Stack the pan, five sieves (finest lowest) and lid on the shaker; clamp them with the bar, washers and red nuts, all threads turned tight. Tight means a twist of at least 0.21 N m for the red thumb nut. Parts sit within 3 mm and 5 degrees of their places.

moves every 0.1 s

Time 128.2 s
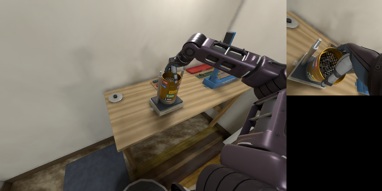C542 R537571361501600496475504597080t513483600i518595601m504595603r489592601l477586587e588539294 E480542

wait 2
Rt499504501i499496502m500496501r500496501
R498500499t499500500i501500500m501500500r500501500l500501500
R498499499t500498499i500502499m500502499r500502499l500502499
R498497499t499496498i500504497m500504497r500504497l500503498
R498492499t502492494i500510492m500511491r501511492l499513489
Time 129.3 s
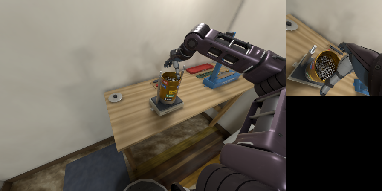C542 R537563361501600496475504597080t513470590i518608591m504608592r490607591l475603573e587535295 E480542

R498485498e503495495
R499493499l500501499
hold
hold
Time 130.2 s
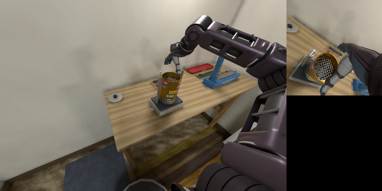C542 R536559360501600496474504597080t513472593i517605594m504606595r490606592l475601575e586532294 E480542

R472505486500496500500t500511508i500487509m500488509r500488508l501489510e502499497
R463508483500495500500t500509505i500486508m500487508r500488508l500489509e498499501
R454511483501495500500t500506503i500487506m500487505r500488505l500490507
R450515486501495500500t500504502i500488504m500487503r500488503l501491506
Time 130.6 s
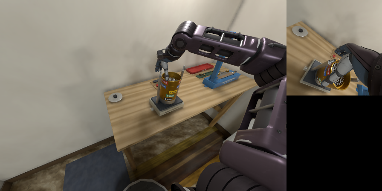C542 R521562354501600497468503595080t513483600i517588604m504589605r490589602l476587586e582528297 E480542

R448518493500495501500t500505503i500490502m500488501r500488501l501491505
R448521500500496501500t500507503i500487500m500488500r500488500l500491504
R449523507500497500500t500513503i500489500m500488500r500488500l500490503
R452525512501498500500t500513502i500496500m500495500r499495500l500497501
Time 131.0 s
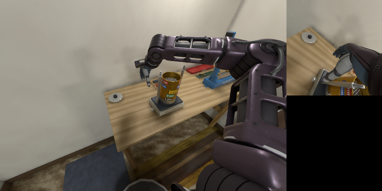C542 R500571355501600497463504593066t513494604i517573605m504574605r490574602l477575591e569526305 E480542

R454527516t500512501i500497500m500496500r499496500l500497501
R456528519501499501500t500505501i500499500m500499500
R457528520501500501500t500504501i500495500m500497500r500498500
R458529520t500503500i500499500m500499500l500499500
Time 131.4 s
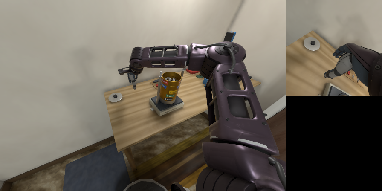C542 R482582363501600497462503593055t513503605i517570605m504571605r489572602l477573592e552529314 E480542

R458530520t500501499
R459531520t500500499e467520511
R459532519502500501500t500503500e468521508
R459533518t500503500i500499500m500499500e466524506
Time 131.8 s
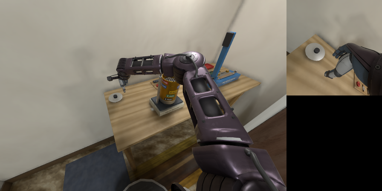C542 R465595371500600498462502593053t513505605i517571605m504571605r489571602l477573592e533537319 E480542

R460533517502499500500t500508500i500495500m500497500
R461533517502498500500t500502500i500499500m500499500
R466533514502497500500i500502500m500501500
R472531512
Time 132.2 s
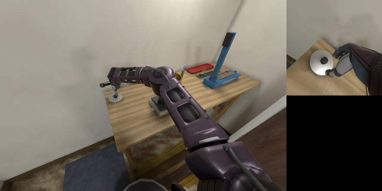C542 R451608377500600499459501591049t513509605i517570605m504570605r489571602l477573592e514549319 E480542

R482524508501499500500
R490517505
R497509503
hold
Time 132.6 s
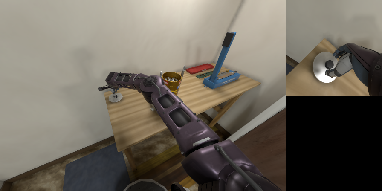C542 R447614379500600499459501591050t513508605i517571605m504571605r489571602l477573592e506557316 E480542

hold
R499500500
hold
R499505500t500511500i500488500m500488500r500488500l500488500
R500514500
R500517500t500511500i500488500m500488500r500488500l500490500
